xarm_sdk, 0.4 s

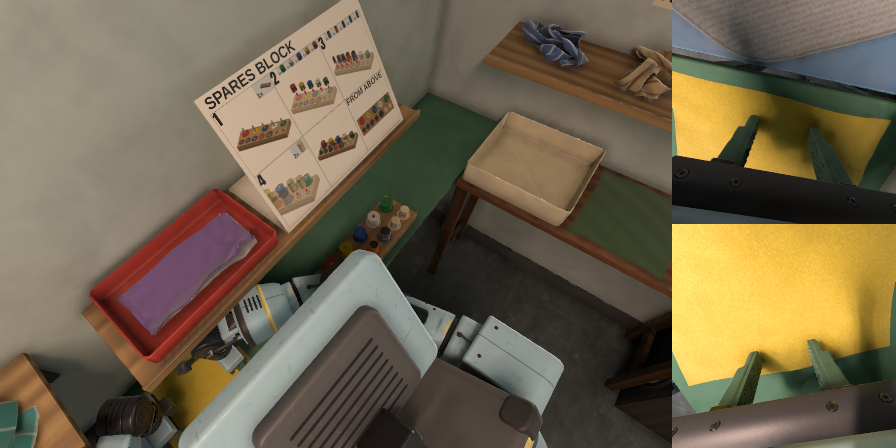R 570 78 17, -1 0 -100, 100 -2 -1, 55. L 570 270 20, 0 0 -100, 100 -1 0, 57. Base. Camera 195 27 969, 38 -38 -84, -76 -64 -6
right.set_servo_cartesian([569.7, 77.9, 16.7, -179.7, -0.3, 88.7])
right.set_gripper_position(421)
left.set_servo_cartesian([570.1, 270.2, 19.5, 179.9, 0.3, 89.2])
left.set_gripper_position(441)
base.move(0.0, 0.0, 0.0)

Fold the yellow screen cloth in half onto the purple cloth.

right.set_servo_cartesian([566.9, 78.0, 17.1, -179.7, -0.3, 88.2])
left.set_servo_cartesian([568.7, 270.4, 19.3, 179.9, 0.2, 88.7])
base.move(0.1, -0.2, 0.0)
